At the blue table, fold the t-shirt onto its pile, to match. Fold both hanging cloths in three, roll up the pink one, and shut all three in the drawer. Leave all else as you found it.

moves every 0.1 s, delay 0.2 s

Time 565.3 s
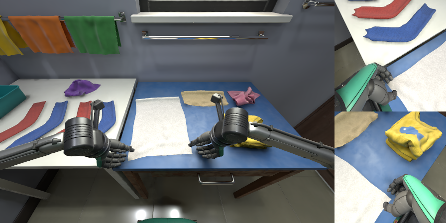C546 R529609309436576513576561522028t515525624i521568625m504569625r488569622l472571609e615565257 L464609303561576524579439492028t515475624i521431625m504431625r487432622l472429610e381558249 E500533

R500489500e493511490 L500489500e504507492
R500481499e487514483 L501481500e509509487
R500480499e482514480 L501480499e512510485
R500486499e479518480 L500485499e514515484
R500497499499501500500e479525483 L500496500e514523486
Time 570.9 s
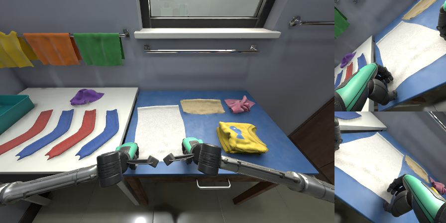C543 R522625311500600500491500600028t515525624i521568625m504569625r488569622l472571609e606578260 L468625307500600500509500400028t515475624i521431625m504431625r487432622l472429610e389573254 E500533

Li500500501
hold
hold
Rm500500501
L500503499
Rt500505500i500496500m500496500r500495500l500495500 Lt500495500i500505500m500504500r500505500l500506500
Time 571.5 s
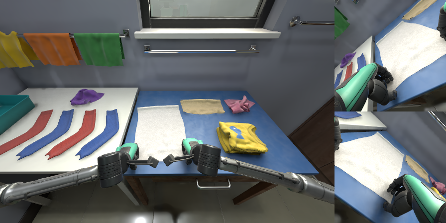C543 R522626312500600501491499600028t515525624i521568625m504568625r488569622l472571609e606578260 L468626307500600501509501400027t515475624i521432625m504432625r487432622l472429610e389574254 E500533

Rm500495500
Rt500505500i500496500r500495500l500495500 Lt500495500i500506500m500505500r500505500l501506500
Rt500506500i500496500m500496500r500495500l500494500 Lt500496500i500506500m500505500r500505500l501506500
Ri500496500m500496500r500495500l500494500 Lt500496500i500506500m500505500r500505500l500506500
Rt501507499i500496500m500495500r500495500l500494500 Lt500496500i500506500m500505500r500505500l500506500
Rt501508499i500495500m500495500r500495500l501494500 Lt500496500i500506500m500505500r500506500l500506500
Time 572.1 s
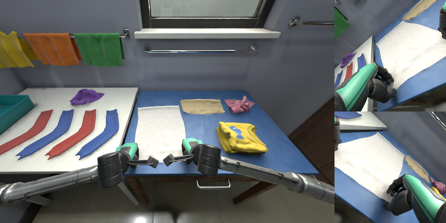C543 R522626312500600500491500600020t514527625i521562625m504563625r488561622l472563609e606578260 L468626307500600501509501400015t515468624i521438626m504439625r487439622l473438610e389574254 E500533

Rt501508499i500495500m500495500r500495500l501494500 Lt500496500i500507499m500505500r500505500l500506500
Rt500506500i500495500m500495500r500495500l500494500 Lt500495500i500507499m500505500r500506500l500506500
Rt500505500i500495500m500495500r500495500l500494500 Lt500495500i500507499m500505500r500506500l500506499
Rt500505500i500495500m500495500r500495500l500494500 Lt500494500i500501500m500505500r500506500l500505499
Rt500506500i500495500m500495500r500495500 Lt500493499m500505500r500505500
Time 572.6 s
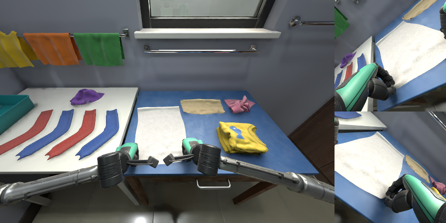C543 R522626312500600500491500600006t515535625i521556625m504556625r488554622l473554610e606578260 L468626307500600501509501400003t515464625i521445626m504445625r487446622l472446610e389574254 E500533

Rt500507499i500494499m500495500r500496500 Lt500497499m500506500
Rt500509499i500494499m500494500 Lt501483494i499511497m500504498
Rt500508499i500497499m500499499 Lt503469486i499519492m501507495
Rt501520493i499491496m501495497 Lt505459478i498524489m501509494
Rt503534485i498483493m501491495 Lm501510494
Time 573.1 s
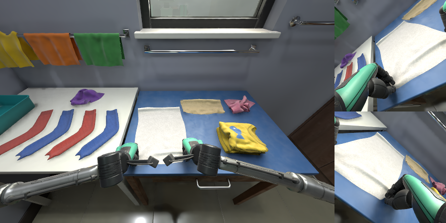C543 R522626312500600501491499600000t515537626i521550625m503550626r488547622l472548610e606578260 L468626307500600501509501400000t516462625i521447626m504450626r487453622l472451609e389574254 E500533

Rt505542476i497479489m501487493
Rt505540477
Rt505539478m500489494
hold
hold
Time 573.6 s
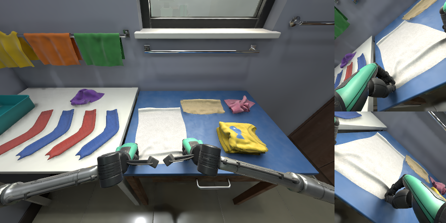C543 R522626312500600500491500600000t517541625i522549625m508550625r488547622l472548610e606578260 L468626307500600501509501400000t517460625i522446627m504453624r487453622l472451609e389574254 E500533

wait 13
R500500500 L500500500
R500496501 L500496501
R500492502e502495504 L500493502i497525488
R500489503 L500490502
R500488503 L500488503
R499487503 L500488504
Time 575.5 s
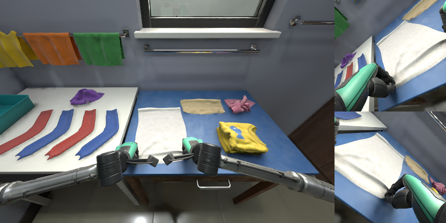C543 R522624312500600500491500600000t516542625i522549625m508551626r488547622l472548610e606578260 L468624307500600500509500400000t517459625i522446627m504453623r487453622l472451609e389573254 E500533

R499487505 L500488505
R499487507499500500500 L500487507499500500500e499493507
R499487510498500500500 L499486510498500499500e500492509
R499486512497500500500 L499486513497500500500
R499485515497500500500 L499486515497500500500
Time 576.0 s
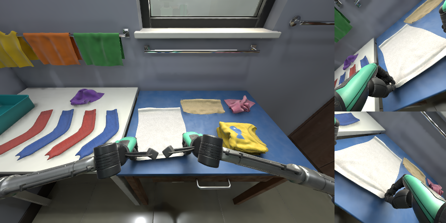C543 R522618314500600500491500600000t516542625i522549625m508551626r488547622l472548610e606576263 L468618309500600500509500400000t517459625i522446627m504453623r487453622l472451609e389571256 E500533

R499485515497500500500 L499485515497500500500
R499490510 L499490510
hold
hold
hold
